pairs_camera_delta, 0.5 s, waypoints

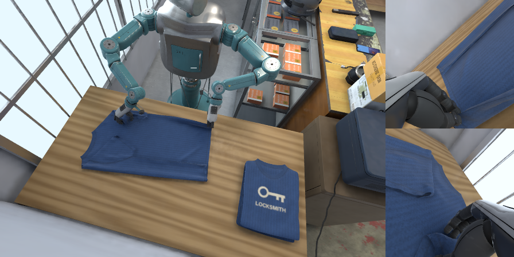R -393 -45 1181, -4 49 87, -95 25 -19, 41, tips 15 19 125, 21 74 126, 4 74 126. L 95 -20 1141, -5 55 84, 11 -83 55, 0, tips 15 -39 125, 21 -49 125, 3 -45 124. Base. Camera 1045, 4 -49 -87

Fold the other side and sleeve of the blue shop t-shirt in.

R: position x=+0 y=+0 z=+0 grip=-22 thumb thumb_x=+0 thumb_y=+10 thumb_z=+0 index index_x=+0 index_y=-13 index_z=+0 middle middle_x=+0 middle_y=-12 middle_z=+0 | L: position x=+0 y=+0 z=+0 grip=+1 thumb thumb_x=+5 thumb_y=-40 thumb_z=-23 index index_x=-3 index_y=+27 index_z=-16 middle middle_x=+3 middle_y=+11 middle_z=-7 | base forward=+0 left=+0 turn_left=+0.0
